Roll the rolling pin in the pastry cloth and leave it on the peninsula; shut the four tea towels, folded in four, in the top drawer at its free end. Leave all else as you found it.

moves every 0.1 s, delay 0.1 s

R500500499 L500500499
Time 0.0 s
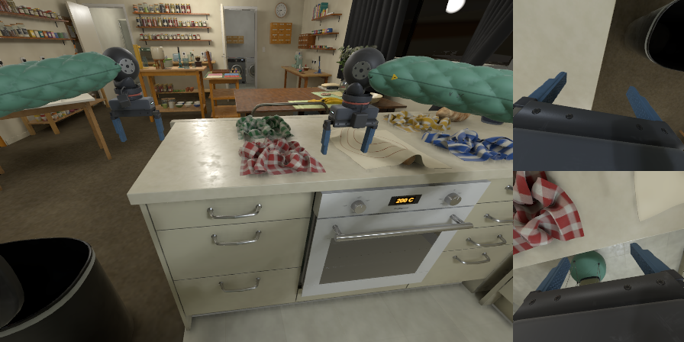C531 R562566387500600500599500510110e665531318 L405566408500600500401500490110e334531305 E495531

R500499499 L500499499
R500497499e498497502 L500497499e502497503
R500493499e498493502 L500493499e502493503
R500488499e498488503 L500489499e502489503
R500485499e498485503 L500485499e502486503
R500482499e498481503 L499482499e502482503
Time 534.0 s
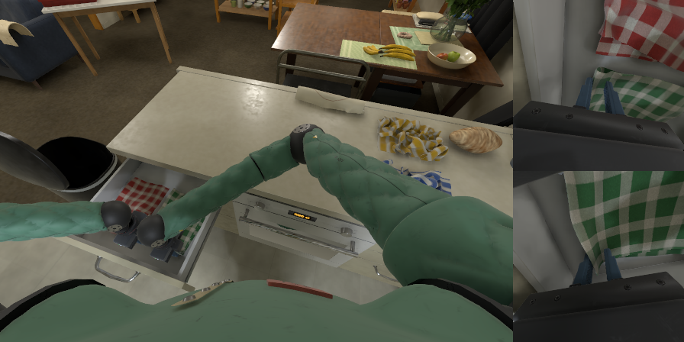C555 R427699298500600501528500596022e536613353 L397696308500600500528500596022e309565261 E500555

R501496498 L500496498
R500491497 L500491497
R500489496 L500488496
R500488495 L500488496
R500486495e499498501 L499486495
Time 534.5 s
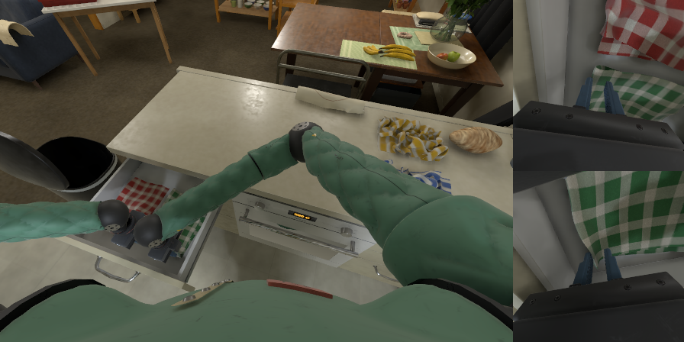C555 R427695298500600501529500596022e536612353 L397693307500600500528500596022e308564259 E500555

R499484494500500500503 L499484494500500501503
R499484493 L499483493
R500482494500500500509 L499482495500500500509
R504474501 L502474502
R509465509500500500507 L504465511500500500506
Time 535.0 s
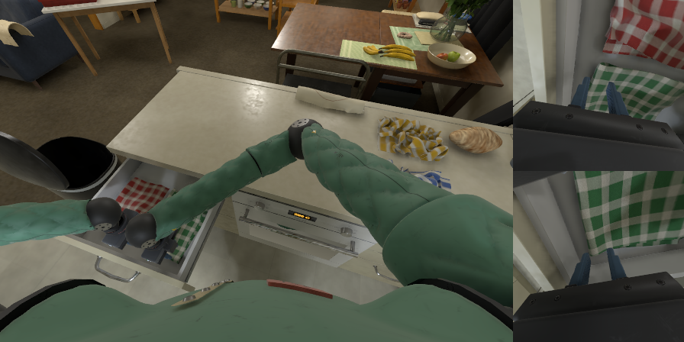C555 R427687295500600500529500596031e535609354 L396684305500600500528500596031e307560251 E500555

R512460514 L506460516
R512460514500500500506e515478512 L506460516500500500506
R512461514e515479511 L506461516
R512461513500500500506e514478511 L505461516500500500507
R512461513e514476511 L505461515
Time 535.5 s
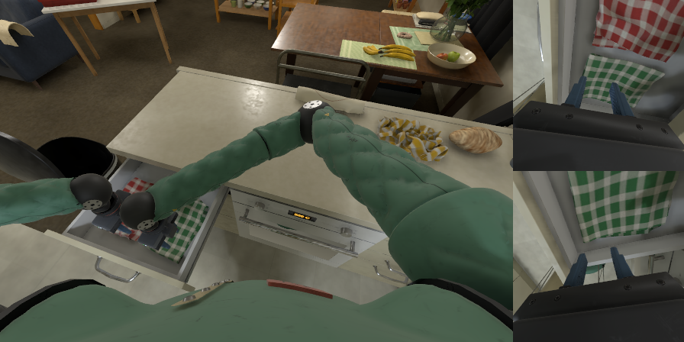C555 R432665302499600501529500596050e543595362 L398662313500600500528500596050e306556246 E500555

R512461513e513477509 L506461516
R519465514500501500500 L509464521500502500500
R526468514500503500500 L512468525500504500500
R530468516500504500500 L514469528500504501500
R530470515500504499500 L513470528500504501500e504495530
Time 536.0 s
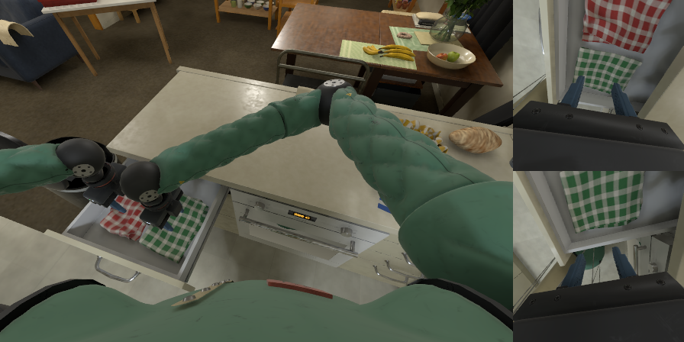C555 R440647310499600501531500595050e552586366 L402644323501600500531500595050e306554250 E500555

R529470514500504499500 L513470527500504500500e505491530
R527472513500504500500 L512471525500504500500e505491527
R518481508 L509481516e503495518
R507494502 L504494505
R501500499
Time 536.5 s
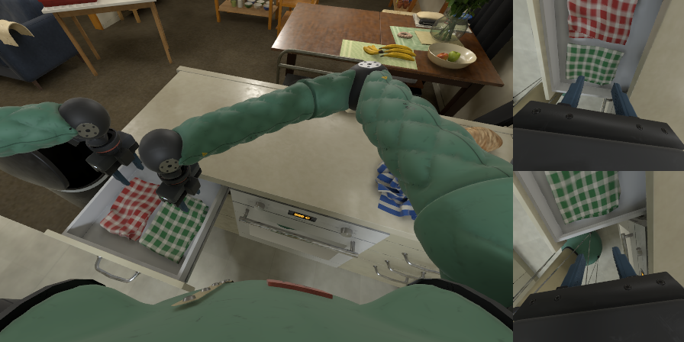C555 R453633317499600500537500593050e567577368 L407630336500600499537501593050e308551263 E500555

hold
hold
hold
hold
L502501499
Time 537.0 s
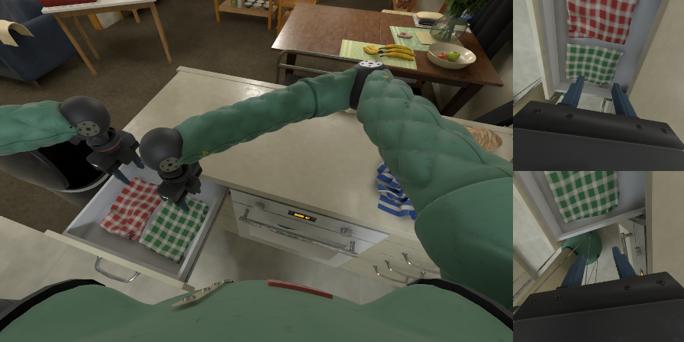C555 R453633317499600500537500593050e568577368 L407630336500600499537501593050e308551264 E500555

hold
hold
hold
R520499504500508500500 L518499503
R539498510500516500500 L535498507
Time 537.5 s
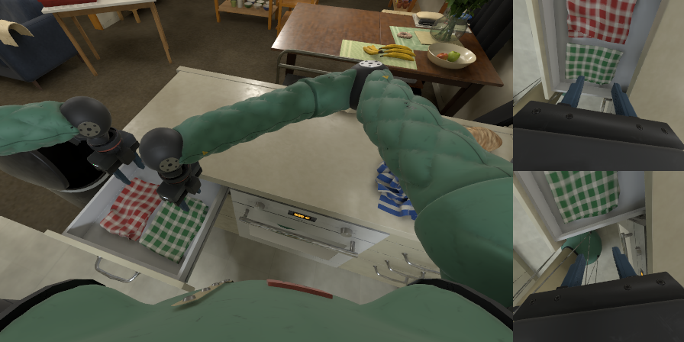C555 R454633317499600500537500593050e568577368 L407630336500600499537501593050e308551264 E500555

R550497514500520500500 L546498511500499500500
R548498513500520500500 L544499510
R546497512500520500500e554504487 L541499509e520498550
R547497511500520500500e555502484 L541498509
R547497512500519500500 L542498510501499500500
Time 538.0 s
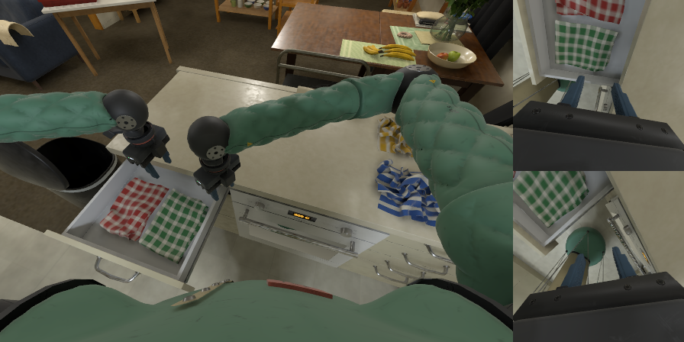C555 R477631324499600500567500574050e594577364 L429629342500600499536501593050e316551288 E500555

R548498513500520499500 L543498510
R548498512500520499500 L543499510
R546498512500519500500 L542499509
R546498512500519500500 L542498509500499500500e532500543
R547498512500519500500 L542498510e534498542
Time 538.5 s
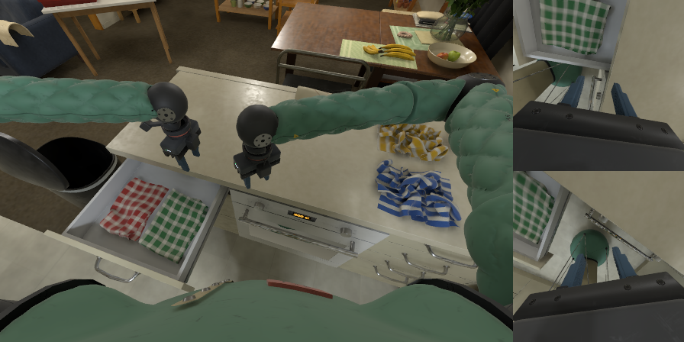C555 R501630331499600500589500546050e622575353 L450628348500600500535500594050e330552313 E500555

R548497512500520500500 L543498510e537499541
R547497512500520500500 L542498510e535500537
R547497513500520499500 L542499509501499499500e538500535
R546498512500519499500 L541499510
R546496512500519500500 L542498510
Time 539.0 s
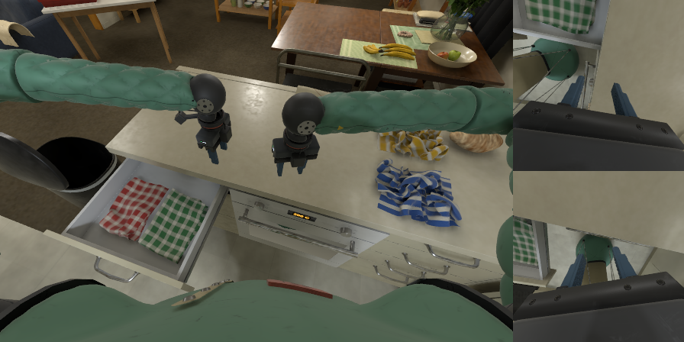C555 R525628339500600500599500511050e648572336 L472627354500600500533500594050e348551334 E500555

R546498512500519500500 L542499510500499500500
R547497513500520500500 L542498510
R546499510500519500500 L540499508
R547501502500520499500 L542502500e540503524
R545503492500519499500 L542504492e542503523
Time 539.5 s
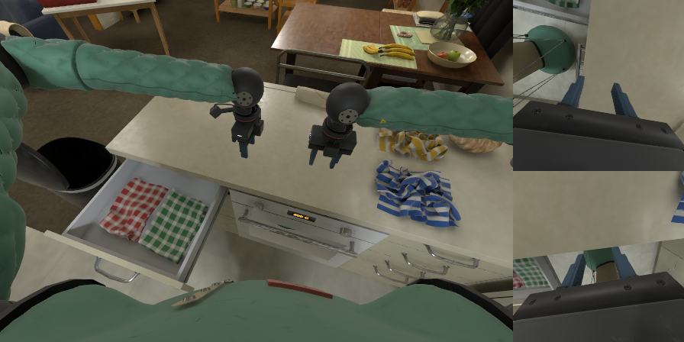C555 R550627345500600500597500476050e669568314 L493627359500600500532500595050e368553349 E500555

R545505487500519500500e530490450 L543505487e544505522
R546506485500519500500 L543506487e544509519
R546503487501518500500 L543503488e544505518
R545507486500518499500 L543507487e546509516
R546506486500519499500 L544507488e547508515
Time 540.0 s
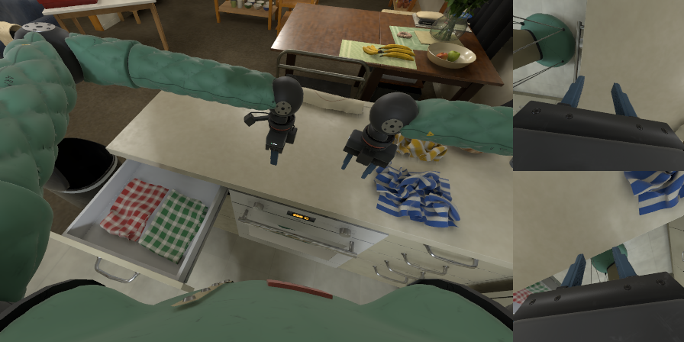C555 R574629340500600500583500444050e685561287 L517629354500600500532500595050e390554360 E500555

R545502488500519500500 L543503489
R547506486500519500500 L543507487
R545505486500519500500 L542504487
R546505486500519499500 L543505487
R546505487500519500500 L543506488
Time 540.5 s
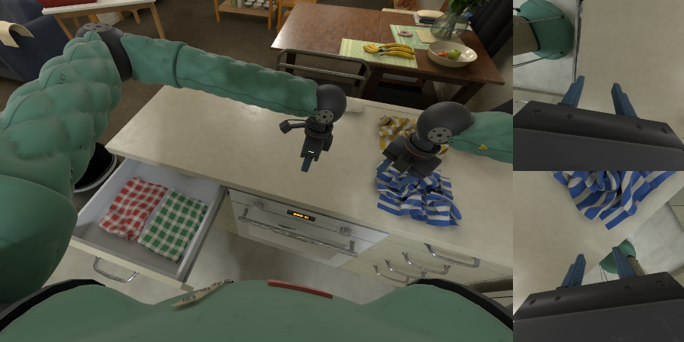C555 R601631333500600500556500417050e694553252 L542631348500600500532500595050e419558368 E500555

R546505487500519500500 L543506488e548507503
R545505487500518500500 L542505488e548505501
R545505486500518499500 L543505488e547504500
R546506486500519499500 L542506487
R546505486500519500500e497489460 L543505487
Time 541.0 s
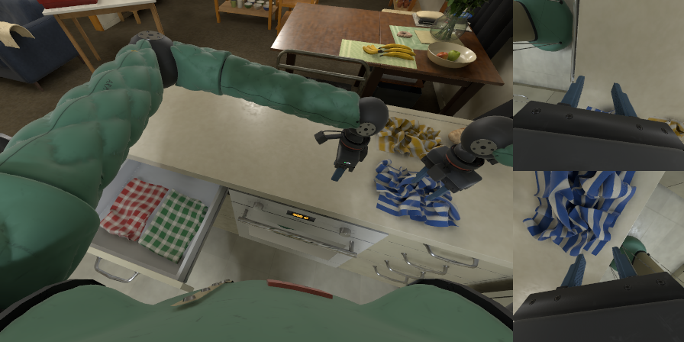C555 R623634327500600500529500404050e695546232 L563634343499600500532500595050e439562369 E500555

R547504487500519500500e496490463 L544504487
R545504487500519499500e496492467 L543505488
R546505486500519499500 L543505488
R545505487501518499500 L542505488
R546505486500519500500 L543505487
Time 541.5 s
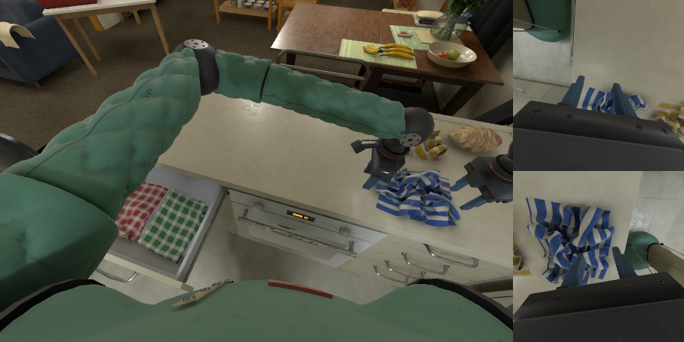C555 R648637321500600500494500400050e692541213 L586637338499600500532500595050e462565367 E500555

R545505487500519500500e495494479 L543505487
R543504487500518500500e495497482 L540505488
R527503491500511499500 L525503492
R509501497 L508501497
hold
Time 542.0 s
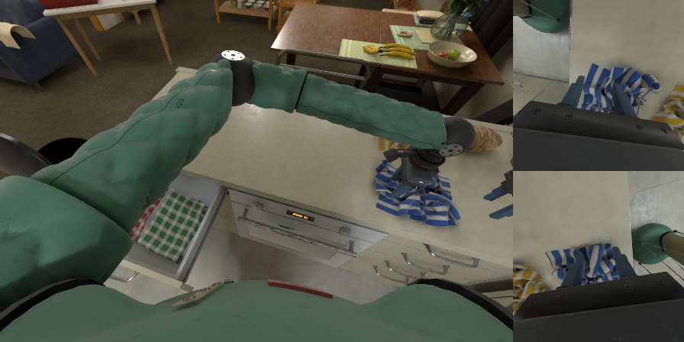C555 R667639316500600500468500405050e689537202 L604639333499600500532500595050e482568361 E500555

hold
hold
R499500498
R498500498 L498500498
R497499498
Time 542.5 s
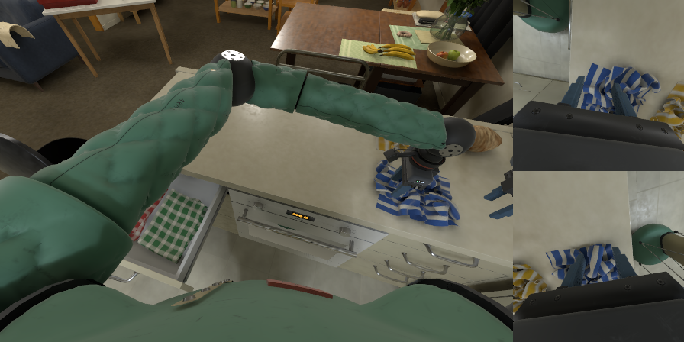C555 R667639316500600500468500405050e689537202 L604639333500600500532500595050e482568361 E500555

R497499498 L497500499
hold
hold
hold
R493513496500500500484 L500513497500500500483e506505497
R487526493501500500467 L502526495500501500466e508512495
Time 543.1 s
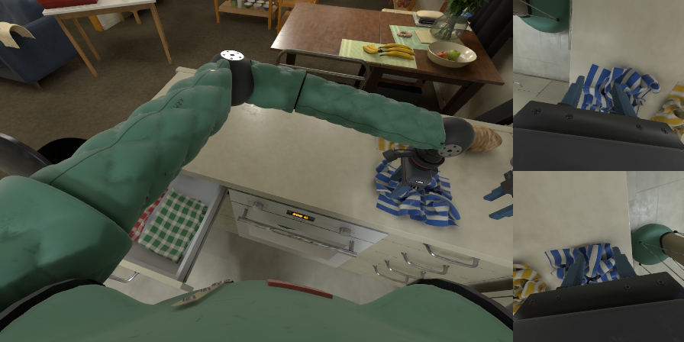C555 R667639316500600500468500405050e689537202 L604639333500600500532500595050e482569361 E500555

R484533492 L503533494e508516494
R484533492500500500460 L503532494500502499460
R483533492500500500471 L502532494500502499460
R484531492 L502531494500502500460
R490524497 L501524496500501500460
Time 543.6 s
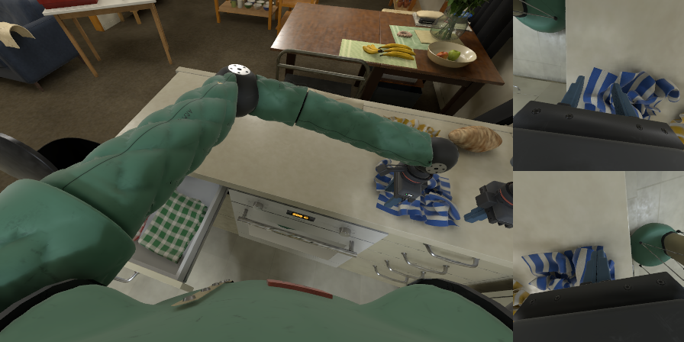C555 R659656312500600500468500405000e691538209 L605656330500600500535500594038e485578358 E500555

R496516501 L501516498500500500473
R499512503 L500513500
R499511504e503507510 L500512500
R500507502e502506505 L499507500
hold
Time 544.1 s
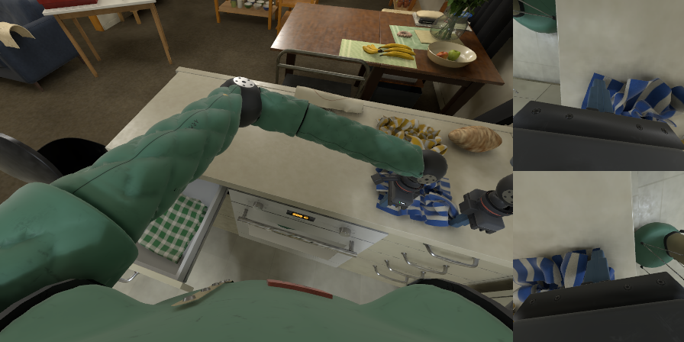C555 R657664313500600500468500405000e692541213 L606664330500600500535500594000e486581357 E500555

R499500499
hold
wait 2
R499500500
hold
R499500500
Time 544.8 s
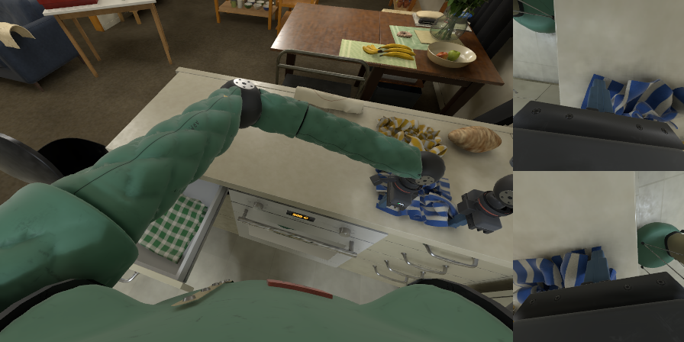C555 R657665314500600500468500405000e692542214 L606665330500600500535500594000e486582357 E500555

hold
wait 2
L499501500
R499501499
R499502499 L499502499
R499502499 L499502499
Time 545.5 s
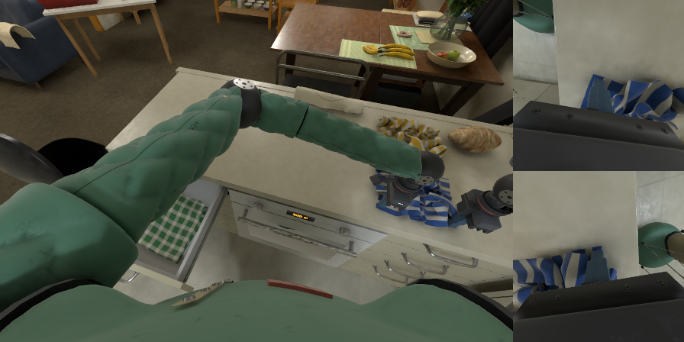C555 R657665314500600500468500405000e692542214 L606665330500600500535500594000e486582357 E500555

R499502499 L499502499
R499502499 L499502499
R501502497 L496502498
R505502492500499500500 L492502497501501499500
R508502487 L489502496
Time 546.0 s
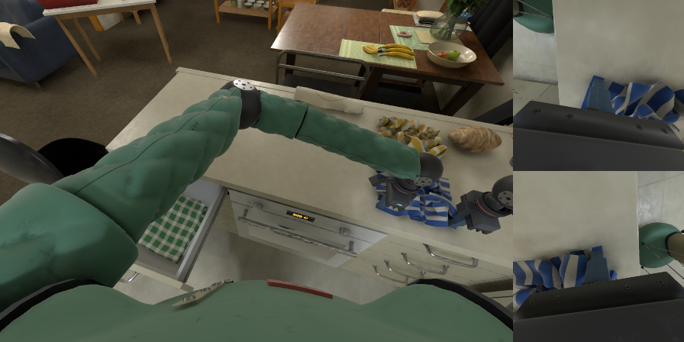C555 R658666313500600500468500405000e692542214 L605666330500600500535500594000e486583356 E500555

R508502486500498500500 L488503496500501500500
R509502486 L487503496
R509502486500498500500 L487502497500501500500
R509502486 L487503497500501500500
R510502485500499500500 L487503496500501500500
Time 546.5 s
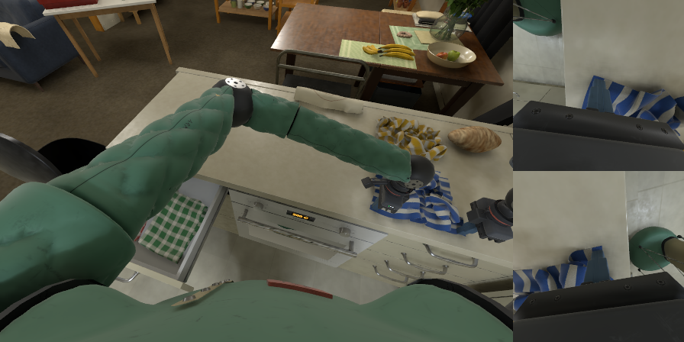C555 R663666307500600501471500404000e691539209 L600666329501600501537499593000e481582358 E500555

R510502485500498500500 L486502496500501501500
R509502485 L487502496500501501500
R509502485499498500500 L487502496500501500500
R509502485 L487502496500501500500
R509502486500498500500 L487502496500501500500
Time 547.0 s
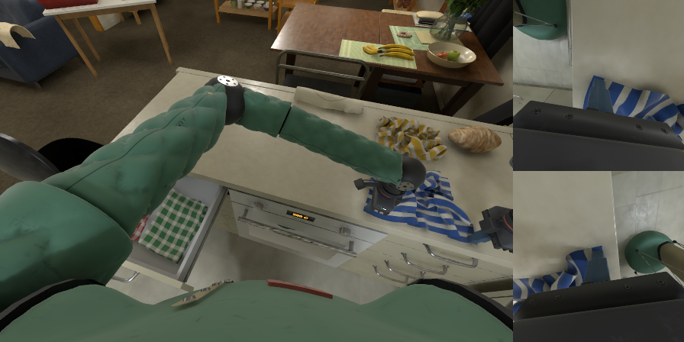C555 R668666301499600500474500403000e690535203 L594666327501600501539499592000e476582360 E500555

R510502485 L487502496500501500500
R507502488500499499500 L490502497
R503502493 L494502498
hold
hold
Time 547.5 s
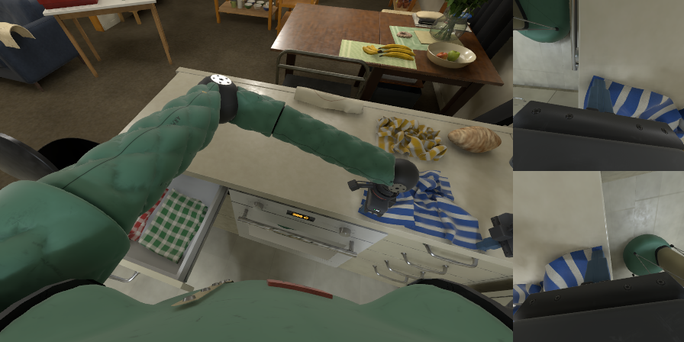C555 R672666296500600501476501403000e688533199 L590666326501600501540499592000e472582361 E500555

hold
R500491499e498501495 L500491500
R501480500500499500517e496499490 L501481501500501500517
R500480503500497500500e498498494 L503480503500502500500
R498485507499494500533e501501503 L504485505500502501533
R498491510499492500500e503503508 L505491507499502501500
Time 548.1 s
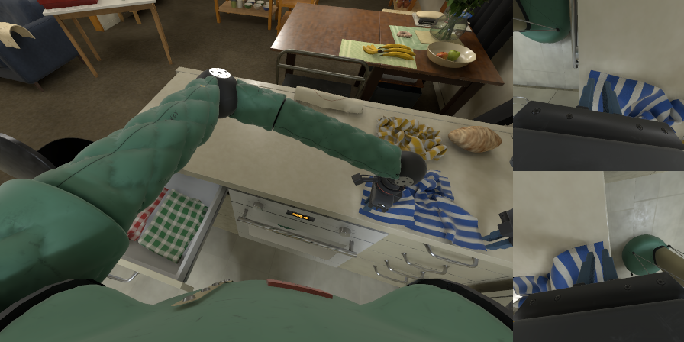C555 R672658298500600500480500402033e687531196 L591658328500600501542499591033e473578362 E500555

R498491511500492500517 L506491508499502500517
R498490510500492500500 L506490508500503500500
R498491509500492500500 L505492506
R499494506 L503494504
L501498501500501500500
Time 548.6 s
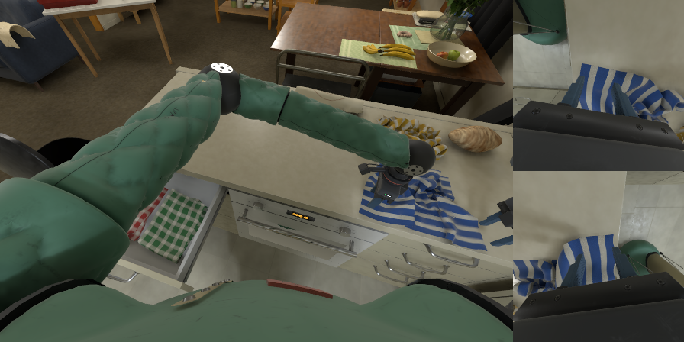C555 R671654303500600500493500400050e688532198 L594654331500600500545500589050e474576362 E500555

hold
hold
R500506500500504499500 L499506499500498500500
R501511502500508499500 L500511499501497500500
R501514503500511500500 L500514500501497500500
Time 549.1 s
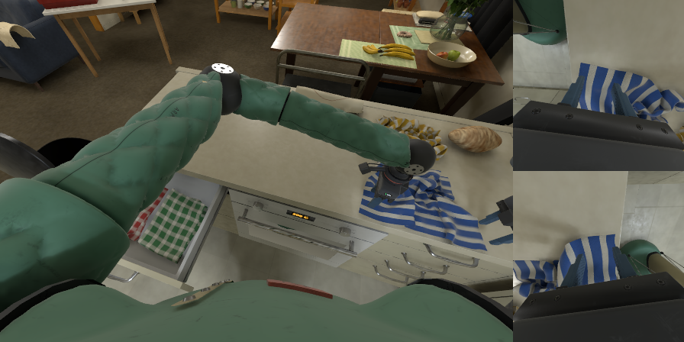C555 R672655304500600500489500401050e688532199 L594655331499600499544501590050e474576362 E500555

R501514503500510500500 L500514500501497499500
R500513501500506500500 L499513499
R499511500 L499512498
R499510499 L499511498500500500500
R499510499e502508506 L499510499
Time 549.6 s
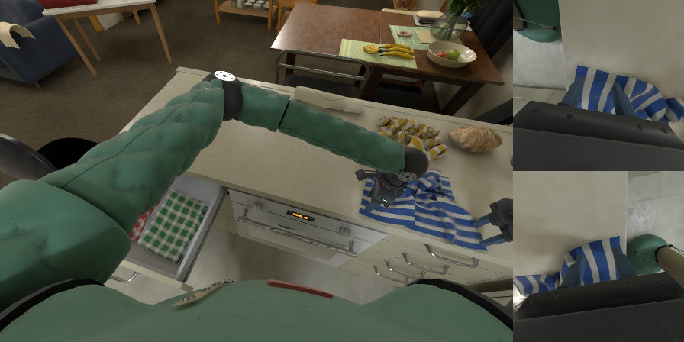C555 R672662305500600499478499402050e689534203 L594662331500600501541499591050e475580361 E500555

R499507499e502506504 L499506500e503500499
hold
hold
hold
hold
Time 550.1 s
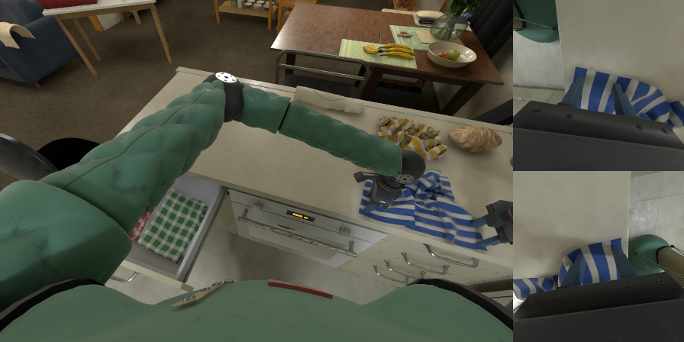C555 R672664305500600499478499402050e690536204 L594664331500600500541500591050e475580361 E500555

L499501499
R499501499 L499502499
R499502499 L499502499
R499503499 L499502499
L499503499
R499502499 L499503499
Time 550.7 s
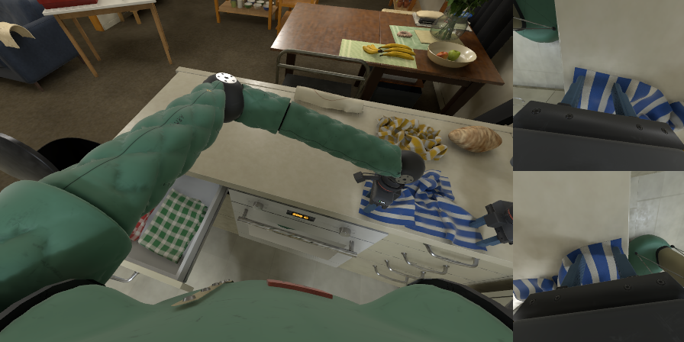C555 R672665305500600499478499402050e690536205 L594665331500600500541500591050e475581361 E500555

R499502499 L499502499
R499503499 L499503499
R499503499500501500492 L499503499500500500492
L499502499
R499502499500500500500
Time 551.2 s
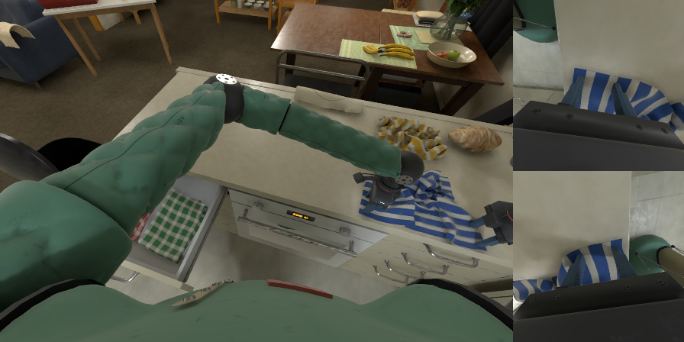C555 R672666305500600500478500403044e690536206 L595665332500600500541500591042e476581361 E500555

hold
R500502499500500500493 L499503499500500500493
hold
L499502499
hold
R499502499500500500493 L499502499500500500492
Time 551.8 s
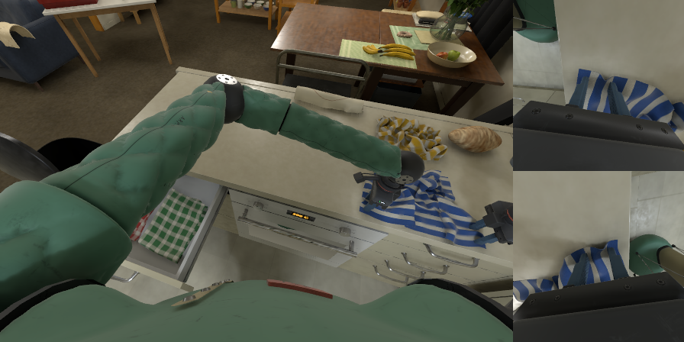C555 R672666305500600500478500403036e690536206 L595665332500600500541500591036e476581361 E500555

hold
hold
hold
R499502498500500500492 L499502499500500500493
hold
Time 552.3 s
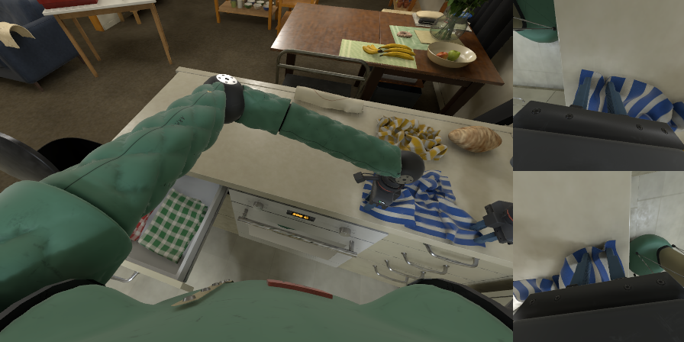C555 R672665305500600500478500403021e690536205 L595665332500600500541500591021e476581361 E500555

hold
hold
R499502499500500500493 L499503499500500500493
hold
L499502499
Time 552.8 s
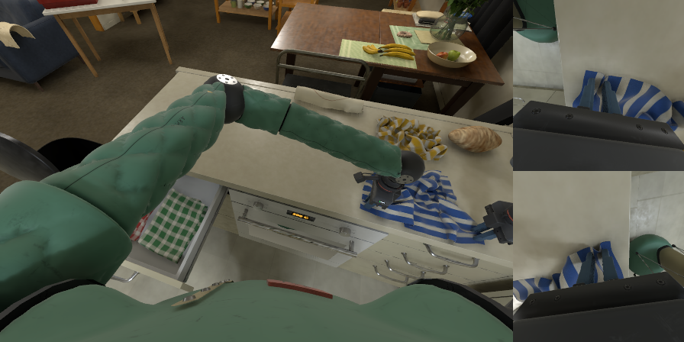C555 R672665305500600500477500403015e690536205 L595665332500600500541500591015e476581360 E500555

hold
R499502499500500500494 L499502499501500499494
hold
L498503498500500500500
hold
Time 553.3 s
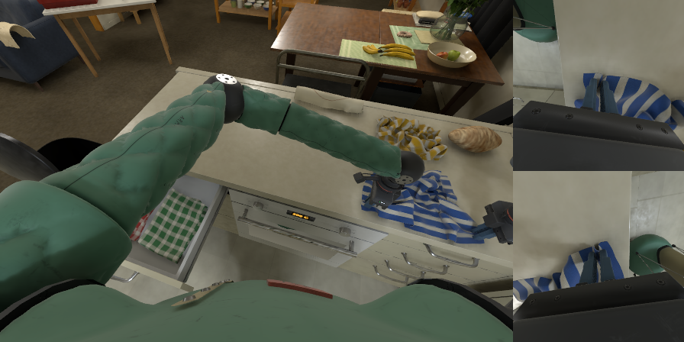C555 R672665305500600500477500403008e690536205 L595665332500600501541500591009e476581361 E500555

hold
L499502499
hold
L499502498500500500495
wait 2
L498503499
hold
L499502499
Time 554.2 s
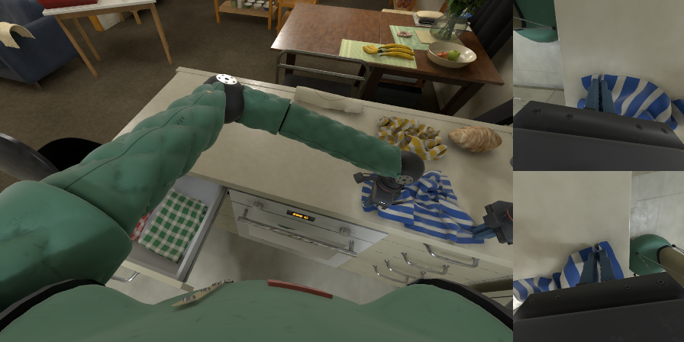C555 R672665305500600500477500403008e690536205 L595665332500600500541500591003e476581361 E500555

hold
L499503499500500500490
hold
L498502499
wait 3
L499503499
hold
hold
L499502499
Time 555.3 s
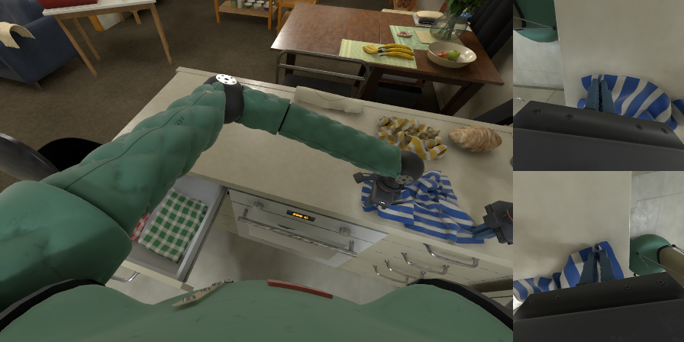C555 R672665305500600500477500403008e690536205 L595665332500600500541500591003e476582361 E500555

hold
hold
hold
L499503499
hold
hold
L499502499
hold
R499503498
R499502498
L499503499
hold
hold
L499502499
hold
hold
hold
L499503499
hold
L499502499
R499503499
hold
R499502498
L499503499
hold
R499502499
L499502499
hold
hold
hold
L499503499
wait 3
L499502499
R499501499 L499501499
R499500499 L499500499
R499499499500500500495 L499499499
R499498498 L499498499
R499498499 L498497499
R499497499 L498497499
R498497499 L499498499
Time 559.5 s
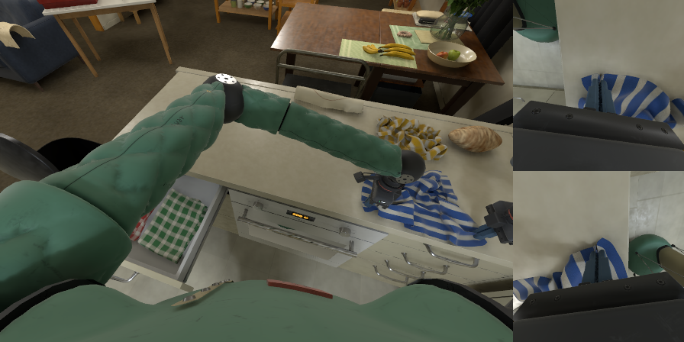C555 R672665305500600500477500403003e690535205 L594664331500600500541500591003e475581361 E500555

R499497499 L499498499
L499497499
R499499499
hold
hold
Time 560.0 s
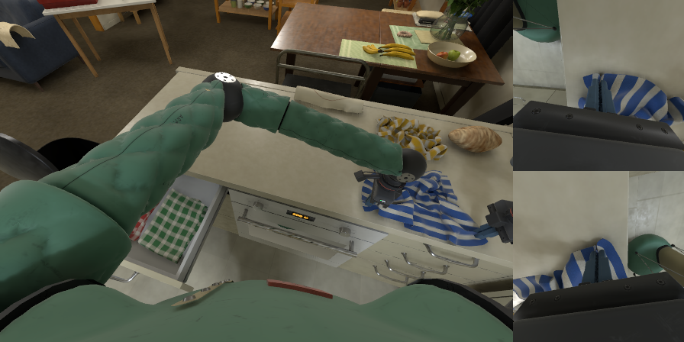C555 R672664305500600500477500403003e690535204 L594663331500600500541500591003e475580361 E500555

hold
R501486501500501499500 L498487501500499500500
R502471503500503499500 L496473504500497500500
R502465503500505500500e496496486 L494465506500496500500
R502465503500505500500e496498486 L494466505500495500500
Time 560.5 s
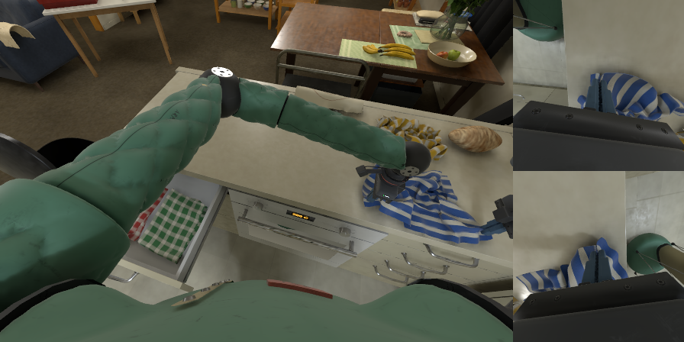C555 R673654306501600500474500404003e688533200 L593654333500600500538500592003e473576362 E500555

R502465503500505500500e496498488 L495466505500495500500
R502465504500504500500e497496490 L494466506500496500500
R499462506e497498492 L491462508
R496459508e498499494 L489459509500499500500
R494457508e498501495 L488458509
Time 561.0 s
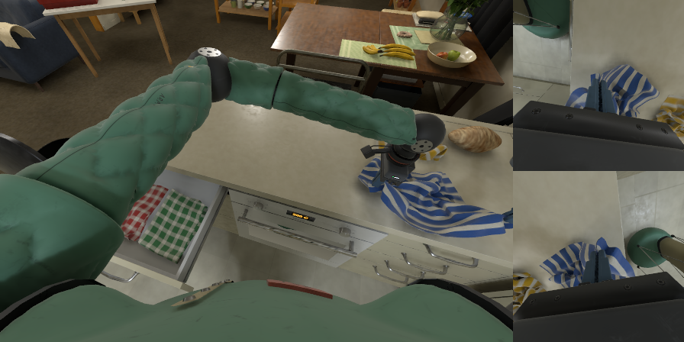C555 R673634309500600500469500405003e686531193 L590634337500600500533500595003e467566365 E500555

R494455509e499500498 L488455510e488473505
R494458508e500502500 L488458509e491475503
R495456509e501502502 L488456510500499500500e490475503
R495457509e502503504 L488457510
R494457509500499500500e502502505 L487457510
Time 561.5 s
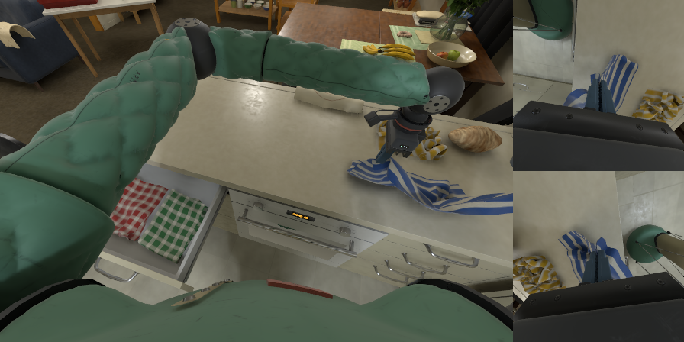C555 R671614314500600500469500405003e686531191 L584614342500600500532500595003e462555368 E500555

R494457509e503503507 L487456510
R494458508e504505509 L487458509
R494456509e505505510 L488456509
R493460510 L486460510500499501500
R485470516 L481470516
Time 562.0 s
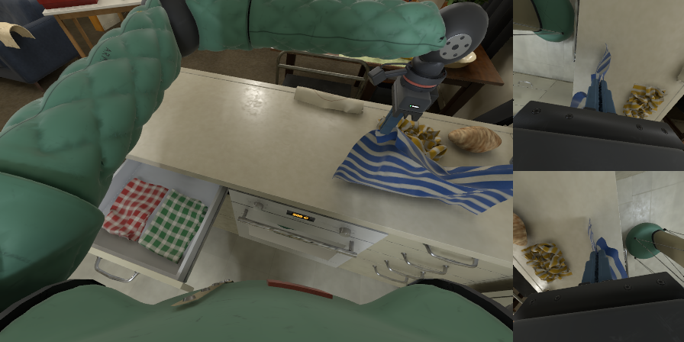C555 R668589319500600500469500405003e687534195 L577589348500600500531500595003e453541369 E500555

R477480524500499500500 L474480523500499500500
R472486529 L470486528
R471487530500499500500 L470487528500499500500
R472487528 L471487525
R472487528500499500500 L471486525
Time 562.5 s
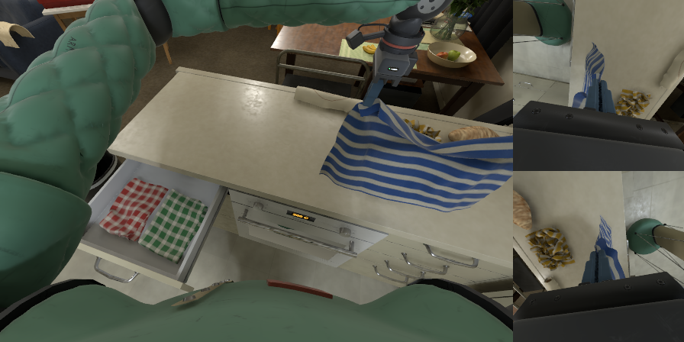C555 R657581332500600500471500404003e692537209 L565581360500600500530500595003e441538369 E500555

R472487528 L470486526500499500500
R472486529 L470486527e474491498
R471486529501499500500 L470486527501499500500e476493498
R471486529 L470486527501499500500e478495498
R472486528500499500500 L471487525e480496498
